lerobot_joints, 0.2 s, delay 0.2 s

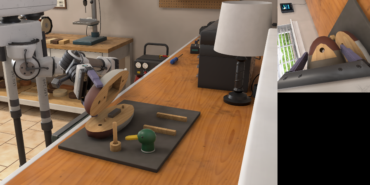R joints -63 82 74 139 141 65 28, 749 -94 1147, 88 -34 -34, -34 8 -94, 106. Torso joints 675. Base. Camera 1457 -775 1508, -59 74 -33, 79 62 -1
{"j1.pos": -63.0, "j2.pos": 81.9, "j3.pos": 73.5, "j4.pos": 138.5, "j5.pos": 140.5, "j6.pos": 65.0, "j7.pos": 28.2, "grip.pos": 96, "t1.pos": 674.7, "forward.pos": 0.0, "left.pos": 0.0, "turn_left.pos": 0.0}

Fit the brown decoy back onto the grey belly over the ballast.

{"j1.pos": -63.7, "j2.pos": 76.5, "j3.pos": 75.5, "j4.pos": 139.6, "j5.pos": 146.0, "j6.pos": 63.9, "j7.pos": 24.4, "grip.pos": 88, "t1.pos": 674.8, "forward.pos": -0.1, "left.pos": -0.1, "turn_left.pos": 0.0}
